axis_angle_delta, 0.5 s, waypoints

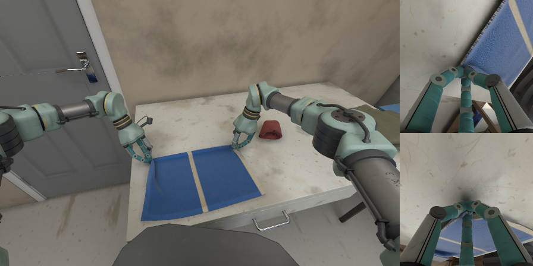R 628 -95 803, -11 18 -98, -93 -37 3, 0, tips 0 -6 147, 5 2 147, -9 7 148. L 512 258 813, -20 -42 -88, 0 -90 43, 0, tips 0 5 147, 9 -7 149, -5 -4 148. Base. Head 6 42. Camera 110 10 1331, 74 8 -67, 10 -99 0

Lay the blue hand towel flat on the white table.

right position: 0.0 -0.1 0.0; rotation: 0.26 0.79 0.55 0.8; gripper: 2.6; thumb: 0.0 -1.9 -0.1; index: 1.7 1.1 -0.1; middle: -1.3 0.6 -0.2
left position: 0.0 0.0 0.0; rotation: -0.28 0.33 -0.90 0.5; gripper: 4.6; thumb: 0.0 -3.0 -2.1; index: -3.6 2.3 -3.4; middle: 3.6 2.2 -3.5
base: 0.0 0.0 0.0
